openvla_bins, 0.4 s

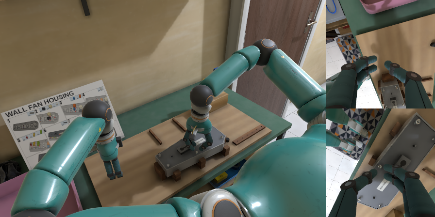R 131 146 809, 4 79 61, -92 -20 33, 13, tips 0 -16 146, 12 15 147, -12 14 147. L -154 199 688, 7 79 60, -25 -57 78, 16, tips 0 17 146, 12 -16 147, -12 -15 146. Base. Camera 736, -7 -79 -60

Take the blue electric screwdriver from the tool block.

133 103 131 128 134 132 95 128 112 128 128 144 128 128 145 128 128 128 128 128 128 128 34 128 128 128 128 128 128 128 128 128 128 128 128
